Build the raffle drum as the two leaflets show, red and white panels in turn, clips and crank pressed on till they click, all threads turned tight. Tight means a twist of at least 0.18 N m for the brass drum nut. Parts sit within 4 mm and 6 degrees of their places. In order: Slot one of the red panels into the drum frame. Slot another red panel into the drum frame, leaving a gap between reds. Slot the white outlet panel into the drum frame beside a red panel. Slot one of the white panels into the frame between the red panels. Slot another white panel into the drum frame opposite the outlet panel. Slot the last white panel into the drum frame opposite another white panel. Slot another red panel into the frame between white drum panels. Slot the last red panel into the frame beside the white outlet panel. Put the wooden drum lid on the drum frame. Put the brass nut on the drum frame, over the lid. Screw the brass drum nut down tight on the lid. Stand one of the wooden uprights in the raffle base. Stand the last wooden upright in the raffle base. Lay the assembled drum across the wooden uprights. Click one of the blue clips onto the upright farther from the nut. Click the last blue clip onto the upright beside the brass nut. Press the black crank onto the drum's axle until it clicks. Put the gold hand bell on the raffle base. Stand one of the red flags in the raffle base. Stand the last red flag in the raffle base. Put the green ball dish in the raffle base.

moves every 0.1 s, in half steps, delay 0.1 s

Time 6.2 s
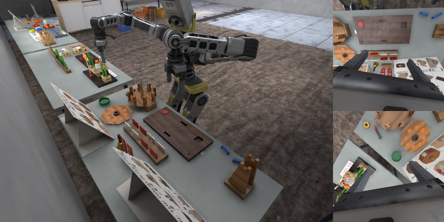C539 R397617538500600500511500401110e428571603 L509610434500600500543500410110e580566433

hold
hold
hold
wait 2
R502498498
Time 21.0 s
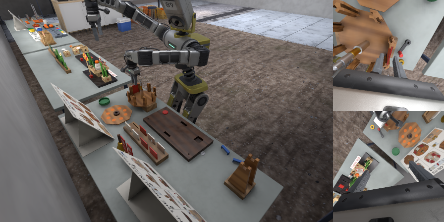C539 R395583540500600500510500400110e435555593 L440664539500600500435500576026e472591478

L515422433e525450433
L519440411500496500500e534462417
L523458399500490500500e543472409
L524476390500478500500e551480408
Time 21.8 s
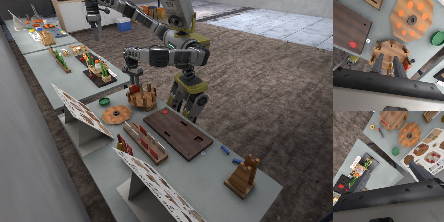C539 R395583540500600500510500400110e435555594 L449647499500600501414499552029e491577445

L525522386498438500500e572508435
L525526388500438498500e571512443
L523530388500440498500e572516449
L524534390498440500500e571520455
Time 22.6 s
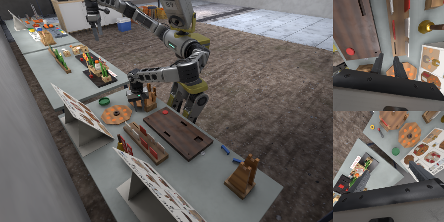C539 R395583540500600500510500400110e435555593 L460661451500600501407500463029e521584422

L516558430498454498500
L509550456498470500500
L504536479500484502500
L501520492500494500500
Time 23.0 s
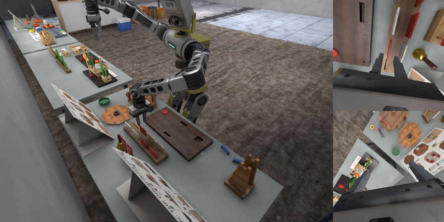C539 R395583540500600500510500400110e435555593 L463672438500600500422500437029e528590420

hold
hold
hold
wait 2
L500518500
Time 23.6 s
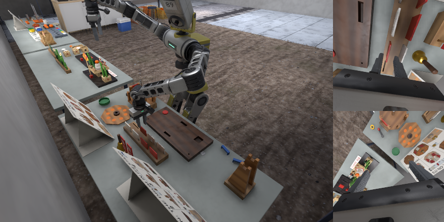C539 R395583540500600500510500400110e435555593 L463674438500600500423500436029e527591420

L502536500e492510501
L502544502e490512502
L500538502500500502500e492514501
L500528500e492508503
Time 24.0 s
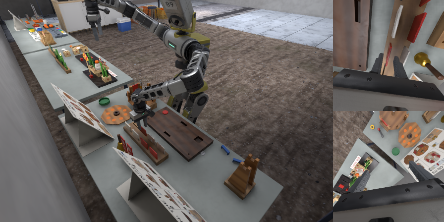C539 R395583540500600500510500400110e435554594 L464680438500600500423500436029e526593420

L500514500e496506501
L500504500e500504500
hold
hold
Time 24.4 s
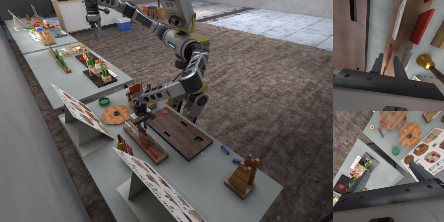C539 R395583540500600500510500400110e435555593 L464684438500600500423500436029e525594420

L500500500500500500471
hold
hold
hold
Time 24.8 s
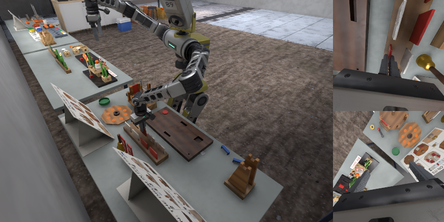C539 R395583540500600500510500400110e435555594 L464684438500600500423500436004e525594420

hold
hold
L500478502
L498452502
L499426506
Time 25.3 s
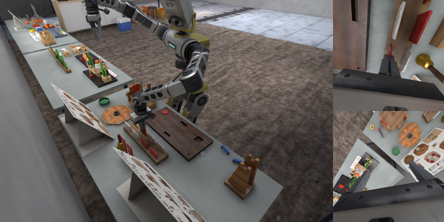C539 R395583540500600500510500400110e435555594 L464681438499600500423500436004e526594420

L502410512
L502400522502500502500e522460498
L504396536e518458501
L505400552502500502500e507460505
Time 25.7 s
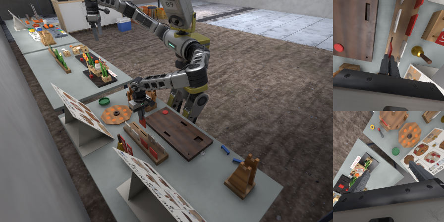C539 R395583540500600500510500400110e435555594 L464661441498600501423499436004e530587419

L505410566e495460509
L506424582504500499500
L508436594504500501500
L509450602
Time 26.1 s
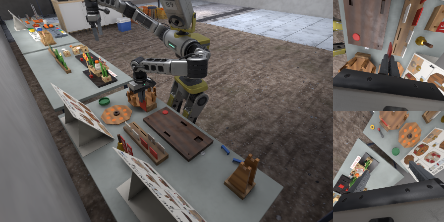C539 R395583540500600500510500400110e435555593 L465642457498600502423500436004e530579421

L510464608502500502500
L509476612e446464530
L510484614504500501500e440464539
L510494616e433468546
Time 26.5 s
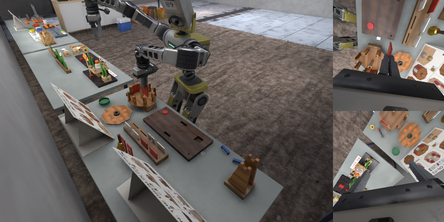C539 R395583540500600500510500400110e435555593 L467635480496600503423499436004e520571426

L510502618504500501500e428474553
L510508616504500501500e425478562
L510514616505500503500e425482570
L510522614
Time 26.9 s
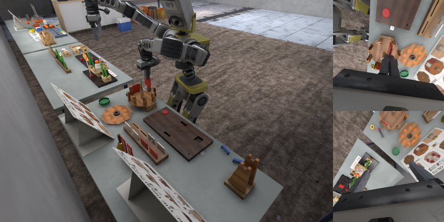C539 R395583540500600500510500400110e435555593 L469636505495600505423500436004e505565438

L511530612
L510540604504500501500
L508546592
L504550568e457514568
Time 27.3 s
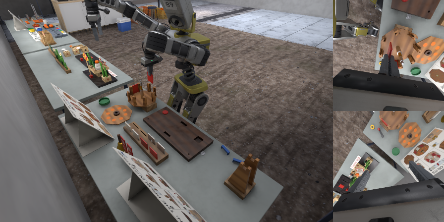C539 R395583540500600500510500400110e435555593 L471643529494600507423500436004e488564456

L504550544502500502500
L501538520
L499522506
L498510500
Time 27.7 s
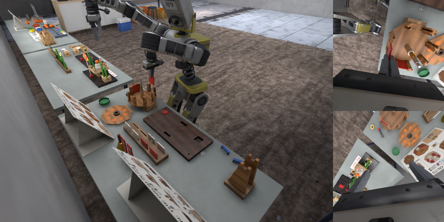C539 R395583540500600500510500400110e435555593 L471652537493599508423500436004e481568467

hold
L500500498
hold
hold
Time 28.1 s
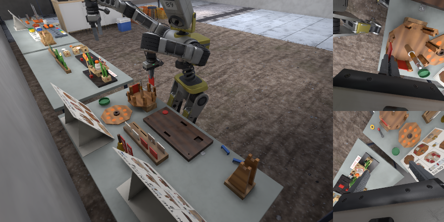C539 R395583540500600500510500400110e435555593 L471653537493599508423500436004e480569467

hold
L500502500
L500506498500498502500
L500510498
L500510500
L498510500
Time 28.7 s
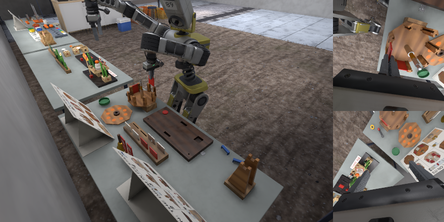C539 R395583540500600500510500400110e435555593 L471654537492599508424500435004e480569467

L500508498
L503506495
L502504498498500498500
L498504502493500495500
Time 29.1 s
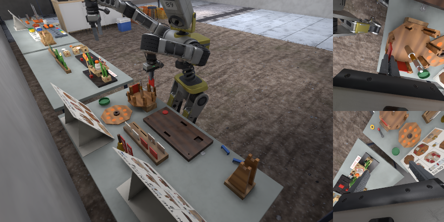C539 R395583540500600500510500400110e435555593 L471656536492599508424500435004e480570467

L496506503490500492500
L497508505490500492500
L496506503493500495500
L498506502495500497500
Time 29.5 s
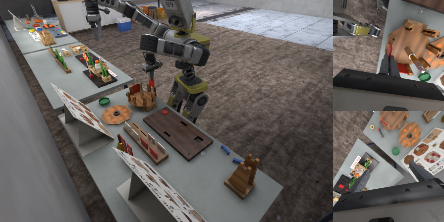C539 R395583540500600500510500400110e435555593 L471657537498600503424500435004e478571470

L498504502498500498500
hold
hold
L500514500
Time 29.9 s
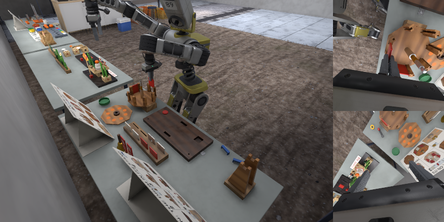C539 R395583540500600500510500400110e435555593 L470658538499600501424500435004e477572472

L500528500
L500536500
L500538500
L500540500e492516514
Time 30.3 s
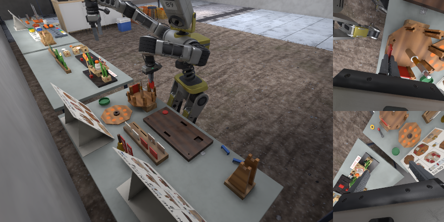C539 R395583540500600500510500400110e435555593 L470663537499600501424500435004e476575473

L500540500
L500534500
L500526500
L500516500
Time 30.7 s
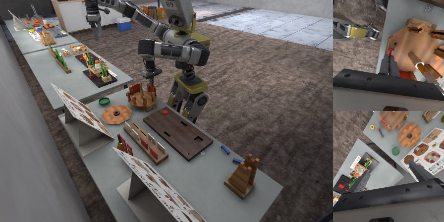C539 R395583540500600500510500400110e435555594 L470671538499600501424500435004e475579476

L500508500
hold
hold
L500500500
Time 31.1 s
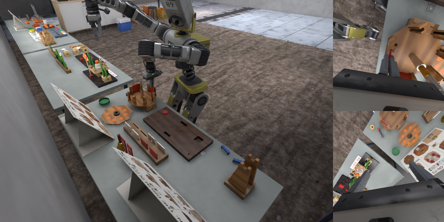C539 R395583540500600500510500400110e435555594 L471673538499600501424500435004e474580476

hold
hold
hold
L500500500
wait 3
L500500500500500500522
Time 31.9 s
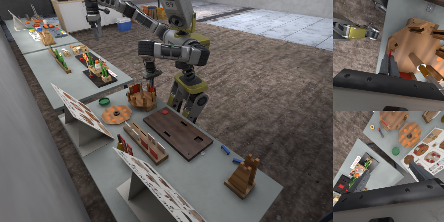C539 R395583540500600500510500400110e435555594 L471673538499600501424500435004e474580476

hold
hold
hold
hold
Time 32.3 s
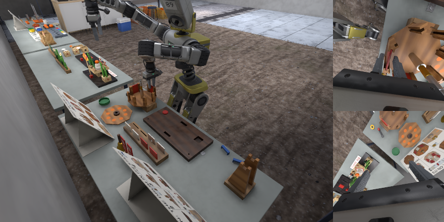C539 R395583540500600500510500400110e435555593 L471673538499600501424500435026e474580476

L499488496
L500470490
L501456471
L503446447
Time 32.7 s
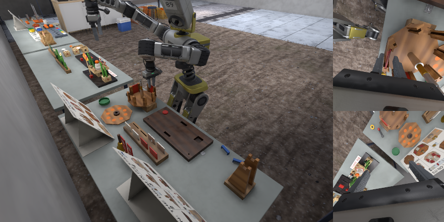C539 R395583540500600500510500400110e435555593 L471670537499600501424500435026e475578474

L503450420
L503464400500500498503
L505480388e563478404
L507488385
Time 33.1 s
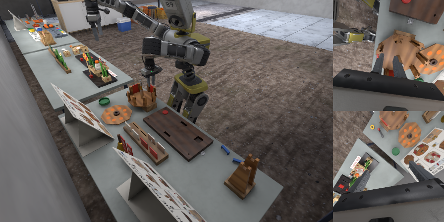C539 R395583540500600500510500400110e435555594 L471660521499600501424500435029e484571457

L504492384498500500500
L504498382
L504502384e588506424
L506504383e594506433
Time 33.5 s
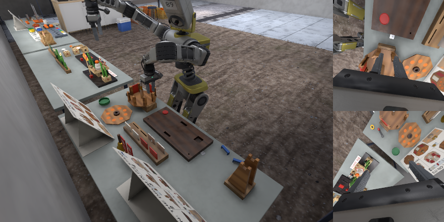C539 R395583540500600500510500400110e435555594 L473658496499600501424500435029e501570437

L504504384e595532437
L504508384e597548441
L504512382e595556451
L504512382
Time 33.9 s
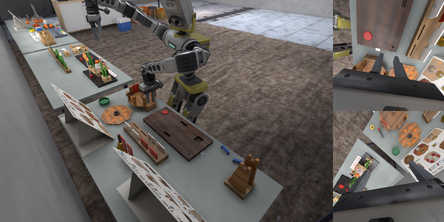C539 R395583540500600500510500400110e435555594 L474659471499600501424500435029e522576424

L504514384498502498500
L505518386e560534486
L505524386
L505528388
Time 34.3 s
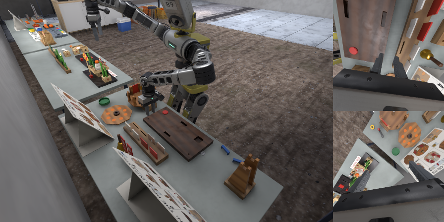C539 R395583540500600500510500400110e435555594 L476662445500600501423500436029e539585418

L504534404
L503542424
L502540451
L500530478
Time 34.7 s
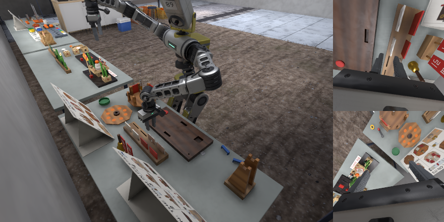C539 R395583540500600500510500400110e435555594 L477670425500600501423501436029e544590418

L499516494
hold
hold
hold
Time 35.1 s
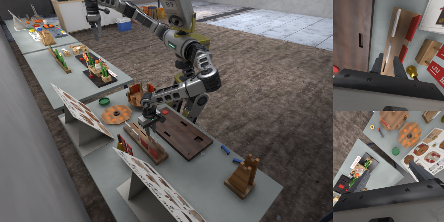C539 R395583540500600500510500400110e435555594 L477674421500600500423500436029e544591417

hold
L498518500
L498536500
L500544500e490520500
L500540500
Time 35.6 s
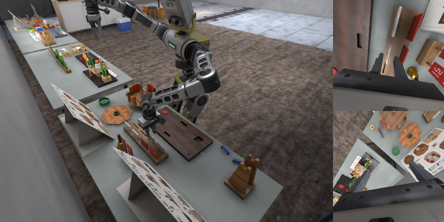C539 R395583540500600500510500400110e435555594 L477678422500600500423500436029e542592417

L498526502
L498512502
L500504500
hold
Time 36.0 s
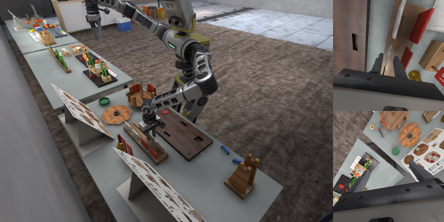C539 R395583540500600500510500400110e435555593 L477684422500600500423500436029e541595417

L502502500500500500471
hold
L500500500
hold
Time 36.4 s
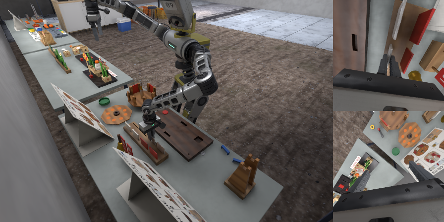C539 R395583540500600500510500400110e435555593 L477684422500600500423500436004e541595417

hold
hold
L500478500
L500454502
L499428506
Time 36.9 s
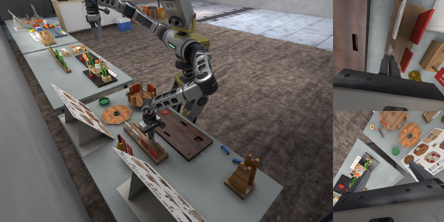C539 R395583540500600500510500400110e435555593 L477682422500600500423500436005e541595417

L500410512
L500398522
L500396535
L500402549e505466503
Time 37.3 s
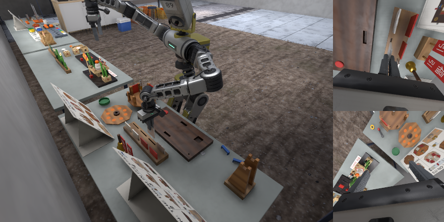C539 R395583540500600500510500400110e435555593 L477664424500600500423500436005e547590418

L501410565502504500500
L500422581502510500500
L500436593502516500500
L499452602504522499500
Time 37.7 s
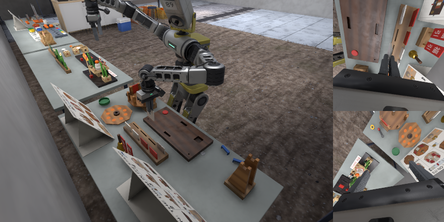C539 R395583540500600500510500400110e435555593 L477644438499600500421500439005e546584418

L500464608506526499500
L501474613506528499500e444468514
L500484616504530499500e436464517
L498494616504530501500e427470523
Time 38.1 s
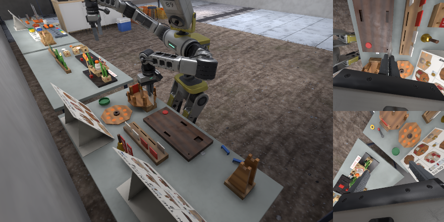C539 R395583540500600500510500400110e435555593 L477636461500600503411501454005e537578420

L500502618506530501500e422476528
L500510618506530501500e415480535
L500516616506530501500e408486544
L499522614506528501500e406490555
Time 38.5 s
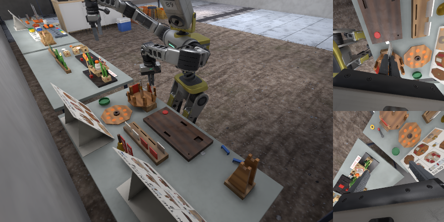C539 R395583540500600500510500400110e435555593 L476635486501600505403502475005e519572426

L499530612507528503500e407496563
L498540606507528503500
L498548596507528503500
L498552571505522503500
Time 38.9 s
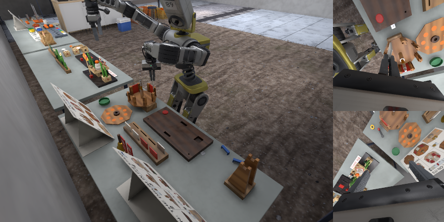C539 R395583540500600500510500400110e435555593 L476642510501600508400501496005e499571439

L498550545502514502500
L497538521502506502500
L499522506
L500510500
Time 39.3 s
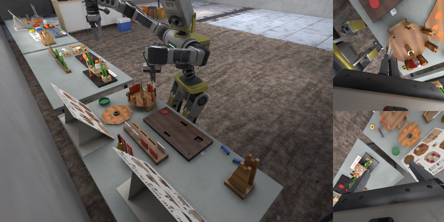C539 R395583540500600500510500400110e435555593 L476652521501599510400500508005e489576447

hold
hold
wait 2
L500502498
L498508498
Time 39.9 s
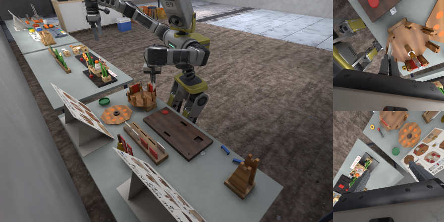C539 R395583540500600500510500400110e435555593 L476653521501599510400500508005e489577447

L498510498
L498510500
L500510500
L500510498
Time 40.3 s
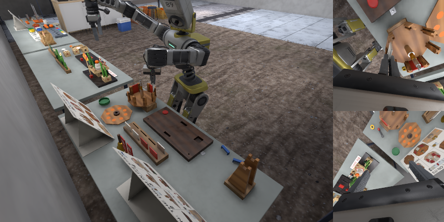C539 R395583540500600500510500400110e435555593 L476655520501599510400500508005e488578447

L499506496
L499504496498500500500
L500504500492502501500
L500506502488502500500
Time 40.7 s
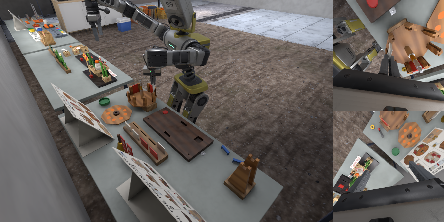C539 R395583540500600500510500400110e435555593 L476656520501599510400500508005e488579447

L501506504488500500500
L501506504490498502500
L501506504492500501500
L501506504e493492515
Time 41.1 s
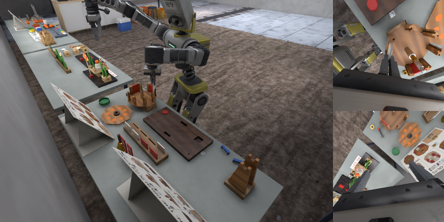C539 R395583540500600500510500400110e435555593 L476657521500600502400500508005e485578452

hold
L500500500
hold
hold
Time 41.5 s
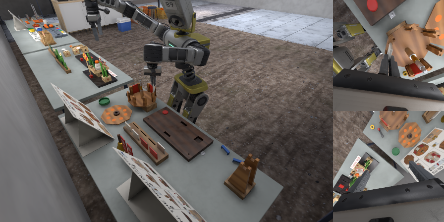C539 R395583540500600500510500400110e435555593 L476658521500600500400500509005e484577454

L500512500
L500526500
L500536500
L500540500
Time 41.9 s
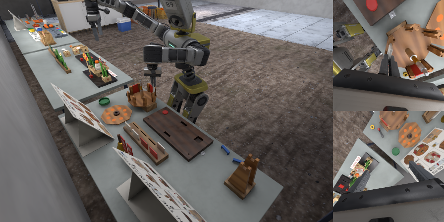C539 R395583540500600500510500400110e435555594 L476661521500600500400500509005e483578455

L500540500
L500540500
L500534500
L500526502
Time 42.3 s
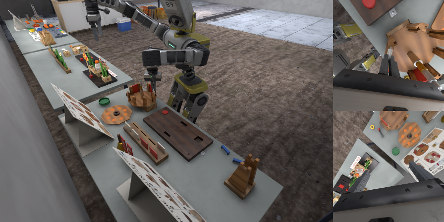C539 R395583540500600500510500400110e435555594 L476669521500600500400500509005e481584456

L500516500
L500508500
hold
hold
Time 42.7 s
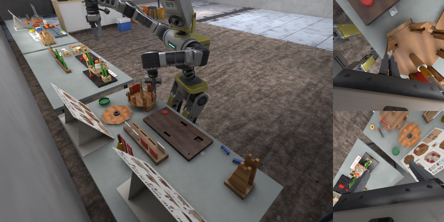C539 R395583540500600500510500400110e435555594 L476673521500600500400500509005e480586457

L500502500500500500522
hold
hold
hold
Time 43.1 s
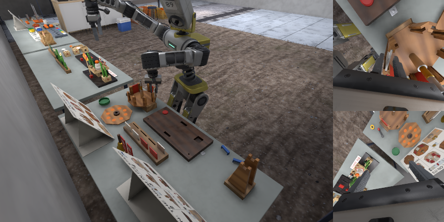C539 R395583540500600500510500400110e435555594 L476674521500600500400500509027e480587457

L499486496500498500500
L501466492
L504448475500494500500
L508440450500488500500e544452448
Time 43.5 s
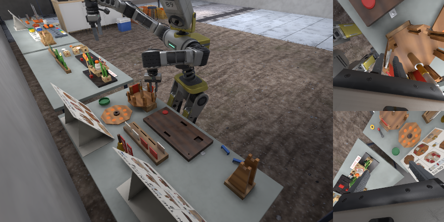C539 R395583540500600500510500400110e435555594 L476669520500600500400500507027e481585455

L509444421500482500500e566452426
L511458401500480500500
L513470388500478500503
L514480384500478500500
